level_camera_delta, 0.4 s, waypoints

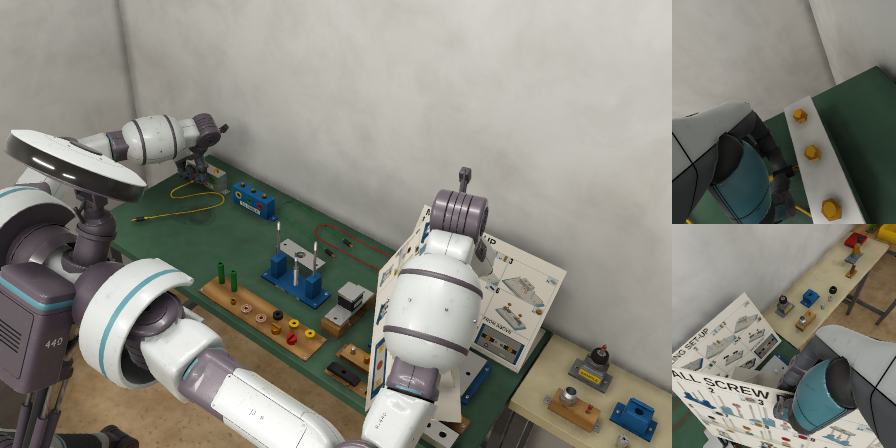R 273 864 958, -35 75 56, 86 49 -12, 0, tips 21 50 152, 29 66 153, 6 67 154. L -410 1317 1801, 15 98 -11, 88 -18 -44, 0, tips 23 -44 132, 27 -70 135, 9 -56 79. Base. Camera 2150, 4 63 77, 100 -6 0

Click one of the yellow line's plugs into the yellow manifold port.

R501500502500500500500t509541478i500473485m500484491 L503501504500502500500t504479488i504520487m500500500 B500500499
